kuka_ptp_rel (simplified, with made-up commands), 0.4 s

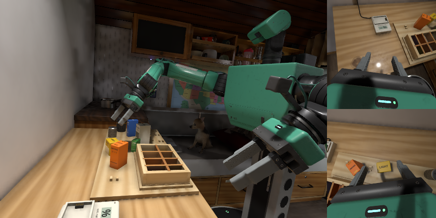R joints 107 44 -116 107 -119 53 69, 687 -198 922, 61 9 -79, 14 -99 0, 85. L joints 24 27 11 121 55 -104 166, 573 325 948, 57 -41 -71, -58 -82 1, 60. Torso joints 554. Camera 833 534 1096, -43 -89 -15, -90 42 10

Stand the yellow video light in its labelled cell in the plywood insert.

R: PTP_REL {A1 -1.47, A2 0.17, A3 -0.32, A4 -0.33, A5 -1.71, A6 -0.96, A7 0.60}
L: PTP_REL {A1 -0.04, A2 -0.02, A3 -0.01, A4 0.07, A5 -0.03, A6 0.00, A7 0.02}
